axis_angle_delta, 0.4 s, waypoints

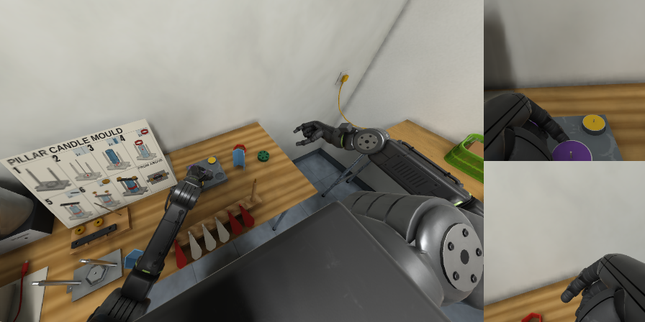R 382 -393 253, 41 71 -58, 86 -50 0, 30, tips 13 10 105, 13 68 105, 5 37 62, -8 34 55, -18 33 50. L 490 -71 97, 18 -60 -78, -96 -28 0, 21, tips 13 -16 104, 13 -62 105, 6 -38 55, -9 -36 49, -19 -35 44. Base. Head -27 54. Camera 117 -36 654, 53 -27 -81, -46 -89 0

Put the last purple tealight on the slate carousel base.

right position: 0.0 0.0 0.0; gripper: 3.0; thumb: -0.1 0.2 0.0; index: 0.0 0.0 0.0; middle: 0.0 0.0 0.0; little: 0.0 0.0 0.0
left position: 0.0 -0.7 -2.7; rotation: 0.59 0.33 -0.74 1.0; gripper: 0.6; thumb: 0.0 -0.7 -0.1; index: 0.1 0.7 -0.1; middle: 0.0 0.0 -0.1; ring: 0.0 0.0 0.0; little: 0.0 0.0 0.0
base: 0.0 0.0 0.0
